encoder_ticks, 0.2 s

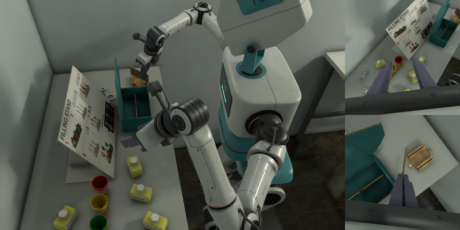R joints 101 69 -96 117 -105 91 86, 462 -369 135, 27 -21 -94, -62 -78 0, 2. L joints 91 63 -33 106 -77 102 7, 446 272 420, 52 -44 -74, -66 -75 -2, 52. Torso joints 320. Base. Camera 363 805 1041, -3 -70 -71, -100 4 0
3193,2834,957,3384,854,3079,3029,2,3080,2767,1668,3253,1175,3208,2128,52,320,0,0,2048

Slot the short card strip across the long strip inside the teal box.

3190,2801,971,3415,865,3068,2992,0,3080,2768,1669,3253,1175,3208,2127,52,320,0,0,2048
